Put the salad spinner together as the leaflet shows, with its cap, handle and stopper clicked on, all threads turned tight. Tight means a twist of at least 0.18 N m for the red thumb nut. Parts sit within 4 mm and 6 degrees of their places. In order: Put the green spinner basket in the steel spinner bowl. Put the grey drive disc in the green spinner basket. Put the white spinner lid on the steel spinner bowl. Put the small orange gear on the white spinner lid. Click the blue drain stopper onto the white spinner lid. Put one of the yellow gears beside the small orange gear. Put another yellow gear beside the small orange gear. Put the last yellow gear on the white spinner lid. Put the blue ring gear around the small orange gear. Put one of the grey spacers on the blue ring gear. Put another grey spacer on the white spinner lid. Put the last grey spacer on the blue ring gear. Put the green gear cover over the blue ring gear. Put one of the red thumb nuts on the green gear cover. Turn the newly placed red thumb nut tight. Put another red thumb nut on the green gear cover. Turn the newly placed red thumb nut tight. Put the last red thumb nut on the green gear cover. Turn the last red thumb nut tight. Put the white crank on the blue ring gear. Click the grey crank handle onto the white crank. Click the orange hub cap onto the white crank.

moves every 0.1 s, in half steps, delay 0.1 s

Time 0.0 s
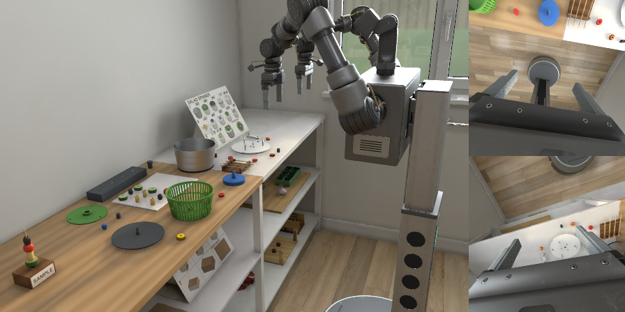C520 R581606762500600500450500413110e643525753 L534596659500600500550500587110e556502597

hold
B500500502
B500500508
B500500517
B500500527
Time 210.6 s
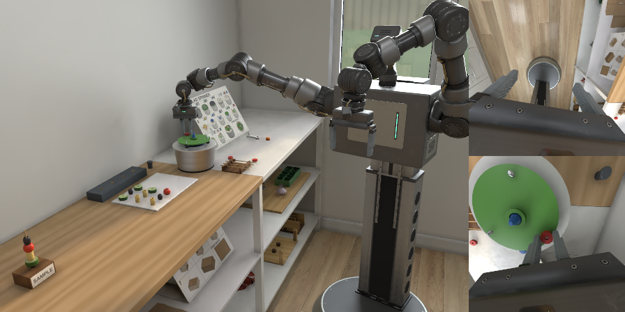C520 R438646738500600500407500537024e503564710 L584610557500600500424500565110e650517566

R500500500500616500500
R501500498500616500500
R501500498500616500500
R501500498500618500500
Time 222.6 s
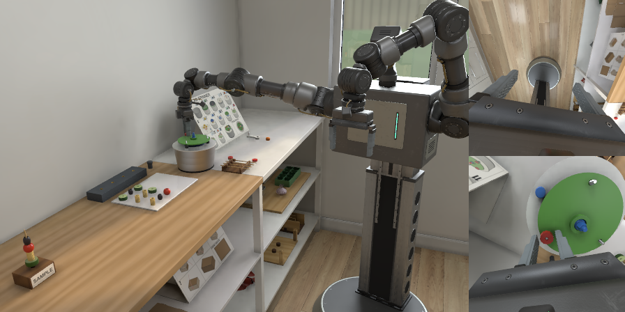C520 R438647738500600500545500411034e501584721 L584610557500600500424500565110e650517566

hold
R501498498500500500466
R500498500
hold
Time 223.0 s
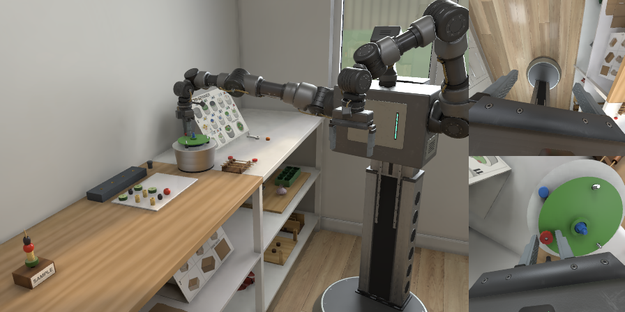C520 R438647738500600500546500411034e501584721 L584610557500600500424500565110e650517566

hold
hold
hold
R500500500500508500500
R500500500500546500500
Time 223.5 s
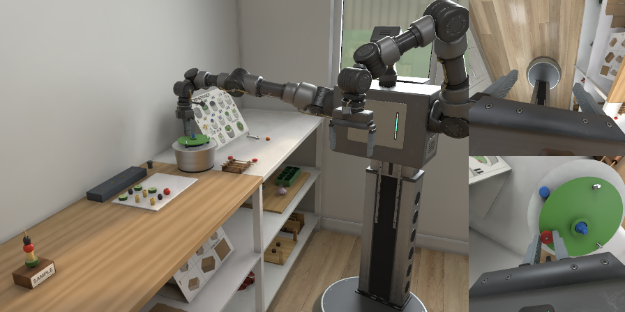C520 R438647738500600500545500410024e501583721 L584610557500600500424500565110e650517566

R501500498498590499500
R501500498498616499500e495460472
R501500498500622500500
R500500500500624500500
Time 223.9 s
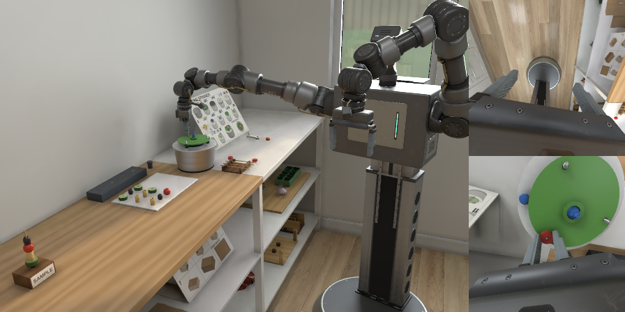C520 R438647738500600500479500402024e501577716 L584610557500600500424500565110e649517566

R500500500500624500500
R500500500500622500500
R500500500500622500500
R500500500500622500500
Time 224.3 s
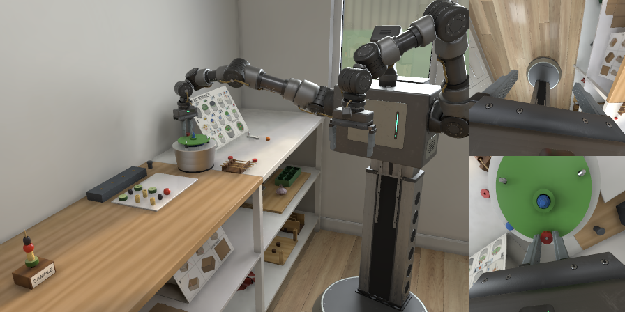C520 R438647738500600500413500450024e501570712 L584610557500600500424500565110e649517566

R500500500500622500500
R500500500500624500500
R500500500500622500500
R501500498500622500500
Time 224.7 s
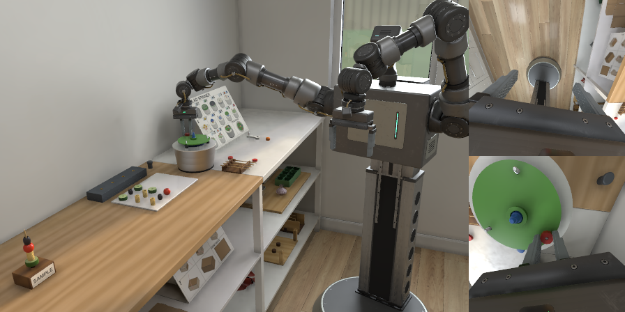C520 R438647738500600500404500529024e503565711 L584610557500600500424500565110e649517566

R499500497500624500500
R498500499500622500500
R500500500500622500500
R500500500500622500500
